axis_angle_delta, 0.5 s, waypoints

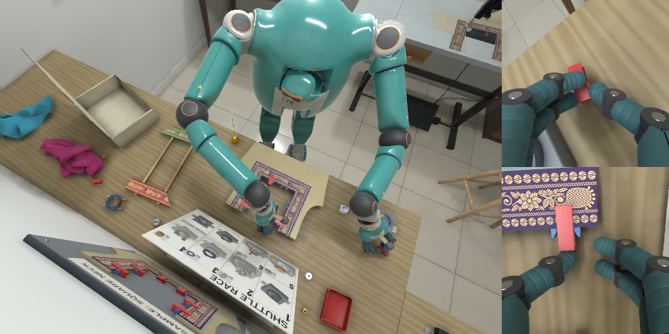R 585 -83 35, 13 24 -96, 91 -40 2, 15, tips 0 -16 145, 12 16 147, -12 16 146. L 646 288 47, 41 53 -74, 48 -82 -31, 5, tips 0 12 145, 12 -8 145, -12 -14 147. Base. Camera 742 -144 858, -41 -3 -91, -7 100 0

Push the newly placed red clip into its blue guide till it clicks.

right position: 0.4 1.1 0.2; rotation: 0.15 -0.98 0.15 0.1; gripper: 1.6; thumb: 0.0 0.0 0.0; index: 0.0 0.0 0.0; middle: 0.0 0.0 0.0
left position: 0.0 0.0 0.0; gripper: 0.0; thumb: 0.0 -0.2 -0.1; index: 0.0 -0.1 0.0; middle: 0.0 0.4 -0.2
base: 0.0 0.0 0.0
